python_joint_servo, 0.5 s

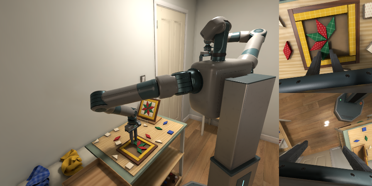R joints -26 122 39 110 120 -88 37, 489 -409 532, 0 0 -100, 0 100 0, 128. L joints 71 70 -114 119 60 -58 84, 400 410 50, 0 0 -100, -42 91 0, 30. Torso joints 840. Base. Camera -470 687 763, 88 -36 -32, -39 -92 -6
right.servo_j([-0.447, 2.136, 0.677, 1.920, 2.096, -1.537, 0.650])
right.gripper.move(0.128)
left.servo_j([1.231, 1.218, -1.994, 2.069, 1.041, -1.005, 1.468])
left.gripper.move(0.030)
torso.move(0.840)
base.move(0.000, 0.000, 0.000)

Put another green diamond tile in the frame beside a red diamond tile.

left.servo_j([1.204, 1.199, -1.996, 2.038, 1.026, -0.980, 1.469])
left.gripper.move(0.045)
